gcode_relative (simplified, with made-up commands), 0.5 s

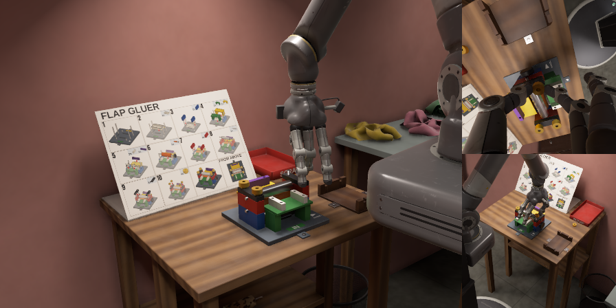R 519 -103 140, 0 0 -100, -86 51 0, 19, tips 0 -24 175, 30 94 177, 0 19 178, -30 95 176. Base. Camera -238 735 547, 74 -60 -32, -64 -77 -4

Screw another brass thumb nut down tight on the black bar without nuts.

G91 G1 X-0.3 Y1.5 Z-5.3 A0.0 B0.0 C0.0 S4.3
